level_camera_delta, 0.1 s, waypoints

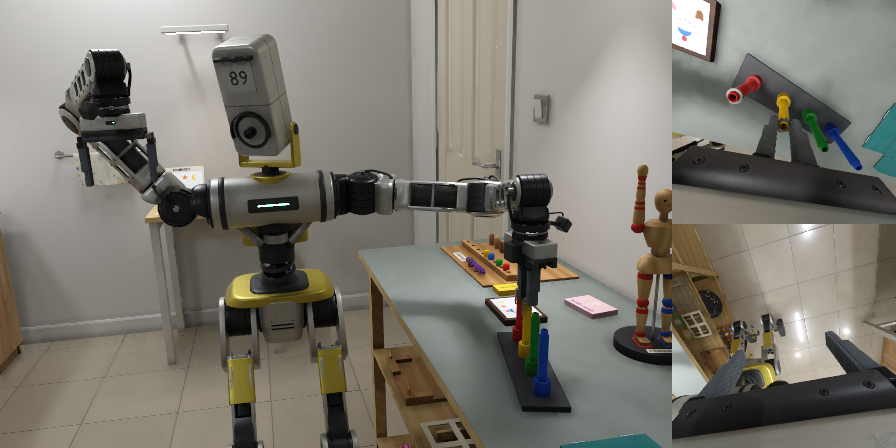R -425 162 1090, 0 100 0, -99 0 -13, 110. L 350 423 1026, 0 100 -1, 22 -1 -98, 18. Base. Camera 559, -1 24 97, 100 5 0

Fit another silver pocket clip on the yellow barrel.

R501500499 L500510500501499499482 B500500500
